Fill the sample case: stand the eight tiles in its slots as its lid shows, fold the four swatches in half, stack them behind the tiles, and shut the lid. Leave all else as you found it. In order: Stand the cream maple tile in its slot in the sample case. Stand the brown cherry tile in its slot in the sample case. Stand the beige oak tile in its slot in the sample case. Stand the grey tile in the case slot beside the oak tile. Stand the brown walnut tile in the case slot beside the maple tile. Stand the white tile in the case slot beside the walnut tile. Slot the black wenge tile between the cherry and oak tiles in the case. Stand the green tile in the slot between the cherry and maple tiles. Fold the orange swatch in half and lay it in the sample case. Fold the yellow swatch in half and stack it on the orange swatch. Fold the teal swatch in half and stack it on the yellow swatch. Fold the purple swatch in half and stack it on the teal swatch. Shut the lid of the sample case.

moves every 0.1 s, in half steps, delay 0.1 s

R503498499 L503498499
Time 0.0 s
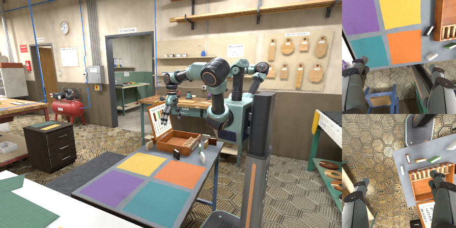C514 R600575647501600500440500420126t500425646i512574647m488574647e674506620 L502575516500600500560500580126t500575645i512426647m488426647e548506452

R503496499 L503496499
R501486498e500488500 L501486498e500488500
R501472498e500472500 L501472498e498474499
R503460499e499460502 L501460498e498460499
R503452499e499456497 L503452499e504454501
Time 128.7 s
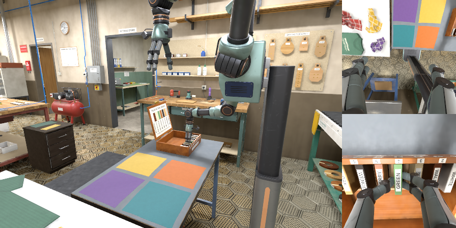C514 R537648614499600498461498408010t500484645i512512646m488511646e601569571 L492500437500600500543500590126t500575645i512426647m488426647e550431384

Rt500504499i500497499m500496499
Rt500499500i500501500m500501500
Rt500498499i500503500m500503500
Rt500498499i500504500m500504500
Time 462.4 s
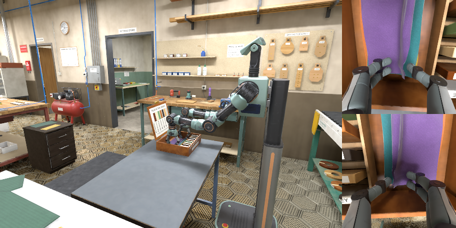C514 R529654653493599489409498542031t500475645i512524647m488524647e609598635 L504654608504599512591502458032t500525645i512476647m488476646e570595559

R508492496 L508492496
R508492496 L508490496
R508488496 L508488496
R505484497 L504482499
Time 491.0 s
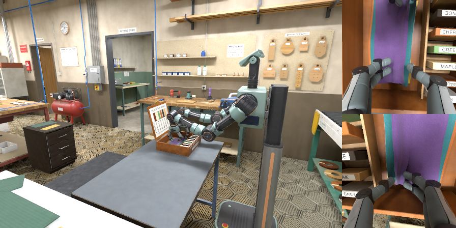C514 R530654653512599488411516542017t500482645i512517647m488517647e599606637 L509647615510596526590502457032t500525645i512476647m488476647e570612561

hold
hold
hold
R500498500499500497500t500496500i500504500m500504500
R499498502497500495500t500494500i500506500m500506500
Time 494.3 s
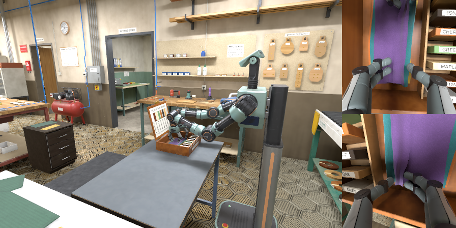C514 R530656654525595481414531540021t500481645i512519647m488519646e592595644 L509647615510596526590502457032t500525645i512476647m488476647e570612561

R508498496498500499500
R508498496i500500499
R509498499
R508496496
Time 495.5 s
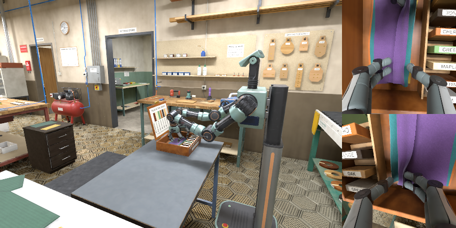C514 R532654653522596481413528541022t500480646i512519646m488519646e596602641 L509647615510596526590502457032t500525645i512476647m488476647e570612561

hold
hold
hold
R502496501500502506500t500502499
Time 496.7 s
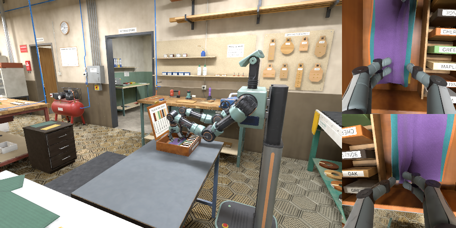C514 R532652653506598482411514542012t500485645i512515646m488515646e602610638 L509647615510596526590502457032t500525645i512476647m488476647e570612561

R505494497499500508500t500499500i500501500m500501500
Rt500498501i500501501m500501501
Rt500496502
hold
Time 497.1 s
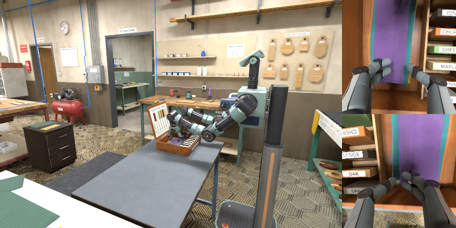C514 R532651653503598481410511542013t500484646i512515647m488515647e604612637 L509647615510596526590502457032t500525645i512476647m488476647e570612561

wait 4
R500498500
hold
hold
hold
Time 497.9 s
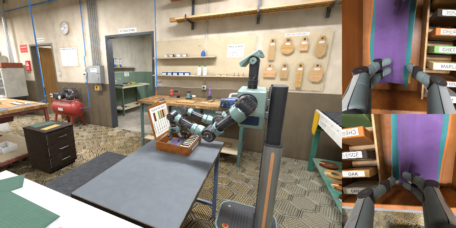C514 R532651653503598481410511542013t500484646i512515647m488515647e604612638 L509647615510596526590502457032t500525645i512476647m488476647e570612561

R494500500499500496500t500497500i500503500m500503500
R487500500501498490500
R484500499502498486500t500497500
R485500500501498484500
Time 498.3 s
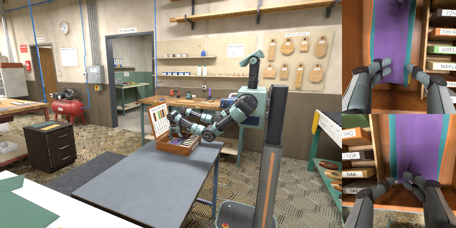C514 R530652653509598482411516542019t500482646i512517647m488517647e599607639 L509647615510596526590502457032t500525645i512476647m488476647e570612561

R487502500500500485500
R492504499500500487500
R496508499501498490500
R498508499501498492500
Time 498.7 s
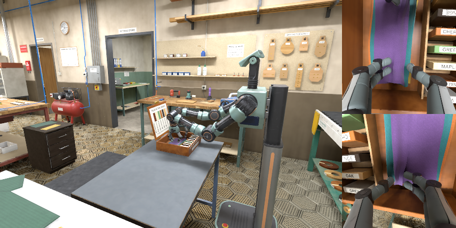C514 R528653653519596482412525541020t500481646i512518647m488518647e593598642 L509647615510596526590502457032t500525645i512476647m488476647e570612561

R500510500500500494500
R502508501500500494500
R504508499
R505504497
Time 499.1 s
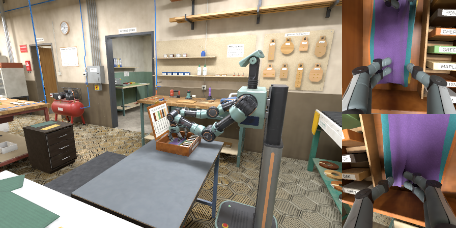C514 R527655653524595482413529541020t500481646i512518647m488518647e591593644 L509647615510596526590502457032t500525645i512476647m488476647e570612561

R508504496
R508502496
R508500496
R508498496
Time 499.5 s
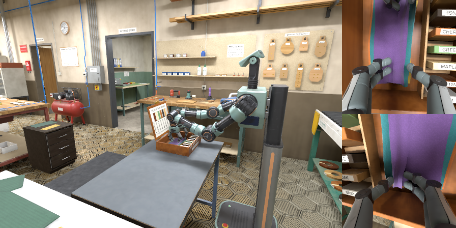C514 R528656653524595482413529541020t500481646i512518647m488518647e592595643 L509647615510596526590502457032t500525645i512476647m488476647e570612561

R508498496
R508498496
R509498497
hold
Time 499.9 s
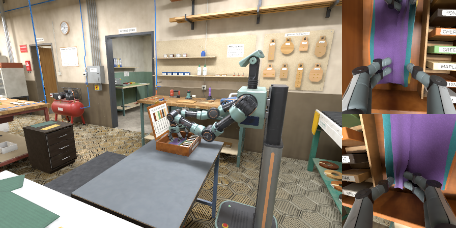C514 R529656652524596482413529541020t500481646i512518647m488518647e593597642 L509647615510596526590502457032t500525645i512476647m488476647e570612561

R507496498
R507494498499500502500
R508494496
R507494498501500504500
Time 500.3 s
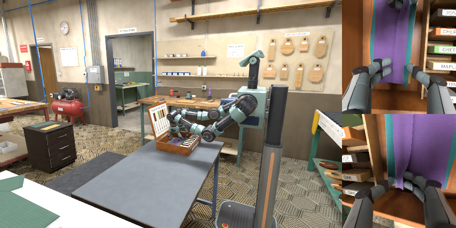C514 R530656652523596482413528541020t500481646i512518647m488518647e594599642 L509647615510596526590502457032t500525645i512476647m488476647e570612561

R505492497
R505492497501500504500
R505494497
hold
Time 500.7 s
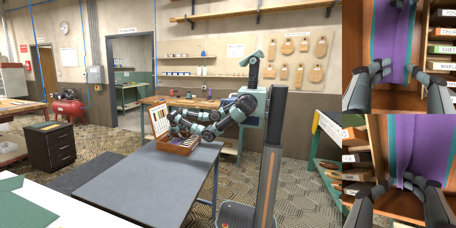C514 R530655652520596482412526541020t500481646i512518647m488518647e596602640 L509647615510596526590502457032t500525645i512476647m488476647e570612561

hold
hold
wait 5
R499498496
R498498493
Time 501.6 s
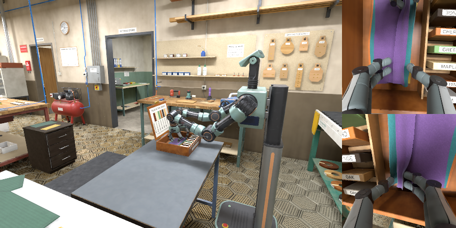C514 R530655651520596482412526541020t500481646i512518647m488518647e595602640 L509647615510596526590502457032t500525645i512476647m488476647e570612561

R499498491
R499498489
R499498489
R499498491
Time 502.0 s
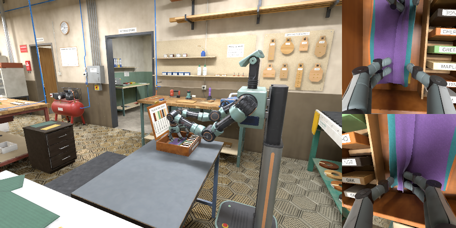C514 R529655650520596482412526541020t500481646i512518647m488518647e595601639 L509647615510596526590502457032t500525645i512476647m488476647e570612561

R499498491
R499498491
R499498491
R499498491
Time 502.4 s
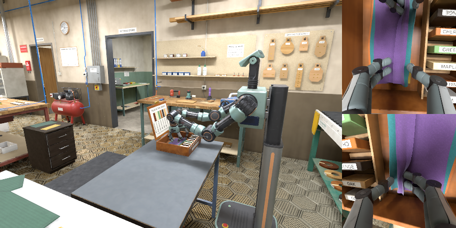C514 R529655648520596482412526541020t500481646i512518647m488518647e594600639 L509647615510596526590502457032t500525645i512476647m488476647e570612561

R499498491
R499498491
R499498491
R499498491
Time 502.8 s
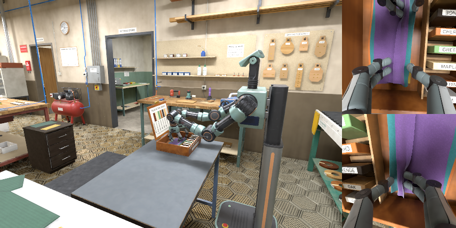C514 R528655646520596482412526541020t500481646i512518647m488518647e594599638 L509647615510596526590502457032t500525645i512476647m488476647e570612561

R500498494
hold
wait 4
R504498499
hold
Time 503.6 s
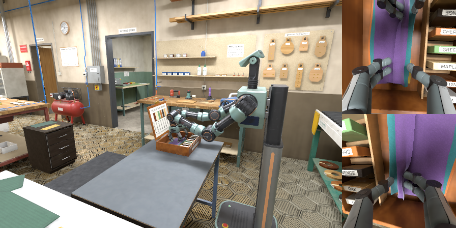C514 R527655646520596482412526541020t500481646i512518647m488518647e594599638 L509647615510596526590502457032t500525645i512476647m488476647e570612561

hold
hold
R501498496 L501498498
R500498494 L499498497498500499500
R499496491497502501500 L499498496
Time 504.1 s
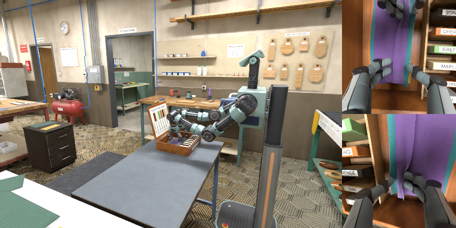C514 R527655645520596482412526541020t500481646i512518647m488518647e593599637 L509647615511596525590501457032t500525645i512476647m488476647e570612561

R499496491 L500498494498498499500
R501498492 L500498494498498499500
R501498492499500502500 L499496496498500499500
R501498492 L499496496
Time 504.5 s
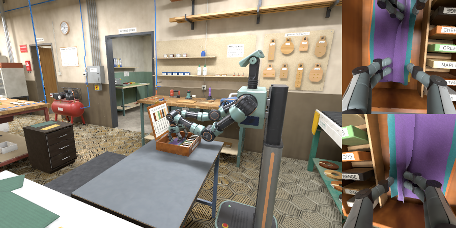C514 R527655644519596481413526541020t500481646i512518647m488518647e593599637 L509647614511596524591500458032t500525645i512476647m488476647e569612561

R499498491497500501500 L501498496498500499500
R499498491497500501500 L501498496
R499498491 L499498496498500499500
R499498491499500504500 L499498496498500499500
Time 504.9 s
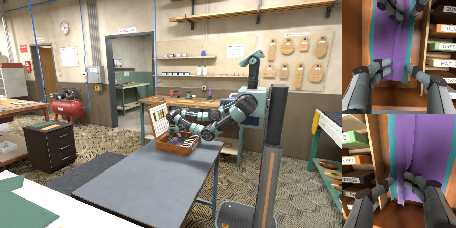C514 R526655642518596480412525541020t500481646i512518647m488518647e593599636 L508647613512597523591499458032t500525645i512476647m488476647e568611561

R499498491 L499498496498500499500
R501498492497502501500 L501498496498500499500
R501496492 L499498496498500499500
R498498493497500501500 L499498496498500499500
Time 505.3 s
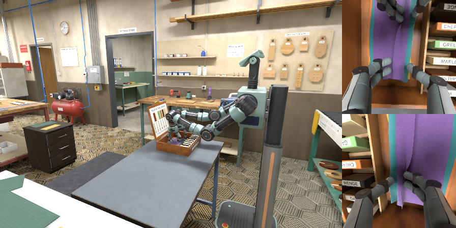C514 R525655641517596479412525541020t500481646i512518647m488518647e593599636 L508647612512597522591498458032t500525645i512476647m488476647e568611561

R499498491 L500498494498500499500
R499498491499500502500 L502498494498500499500
R501496492499502502500 L501498496498500499500
R502498494 L501498498
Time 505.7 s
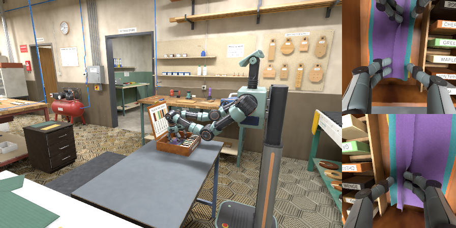C514 R524655639516596478412524541020t500481646i512518647m488518647e593599635 L508647611513597520591497458032t500525645i512476647m488476647e567610561

R503498497
hold
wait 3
R501496504
R498496508
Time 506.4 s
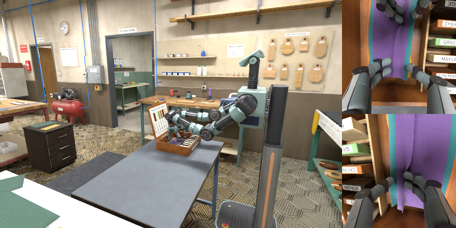C514 R524655639516596477412524542020t500481646i512518647m488518647e593599636 L507647611513597520591497458032t500525645i512476647m488476647e567610561

R495496509501498498500
R496496507
R498494508501500498500 L503498499
R499496508501500498500
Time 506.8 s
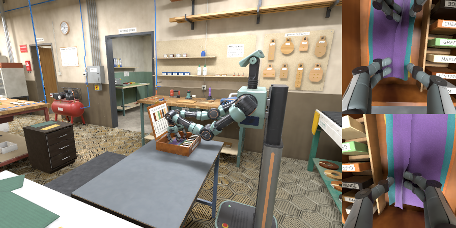C514 R523655640517596478412525541020t500481646i512518647m488518647e591594638 L507647611513597520591497458032t500525645i512476647m488476647e567610561

R502496513501500498500
R507496517503500499500
R513498519503500499500
R514500517
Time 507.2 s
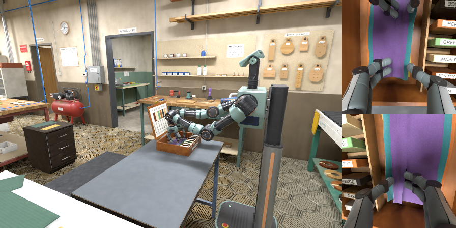C514 R523655643519596479413526541020t500481646i512518647m488518647e590593640 L507647611513597520591497458032t500525645i512476647m488476647e567610561

R514500517503498499500
R514498517
R513498519503500499500
R515500519503500497500
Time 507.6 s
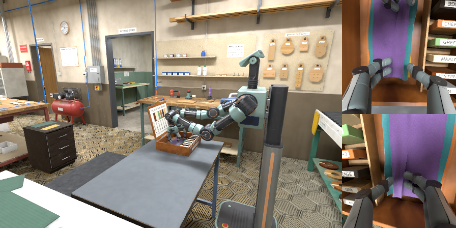C514 R525655647520596480413526541020t500481646i512518647m488518647e591595641 L507647611513597520591497458032t500525645i512476647m488476647e567610561

R515500519
R515498519
R513498519503498499500
R512498516
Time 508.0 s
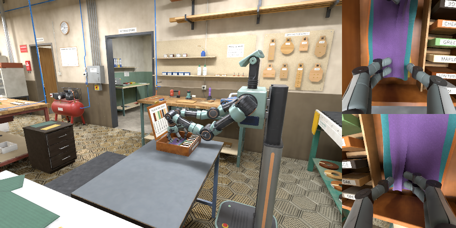C514 R527655652521596481413527541020t500481646i512518647m488518647e592596642 L507647611513597520591497458032t500525645i512476647m488476647e567610561

R510498509
R508500502501500498500
R504498499
hold
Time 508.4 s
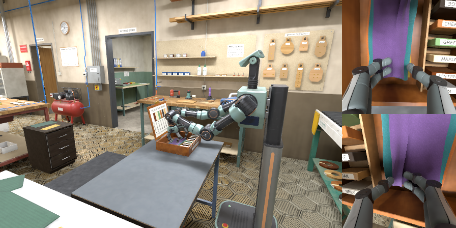C514 R528656653523596483413528541020t500481646i512518647m488518647e592596643 L507647611513597520591497458032t500525645i512476647m488476647e567610561

hold
R504498499t500498500i500503500m500503500
R506498500499500497500
R508498502499500496500t500498500
R508498502499500496500
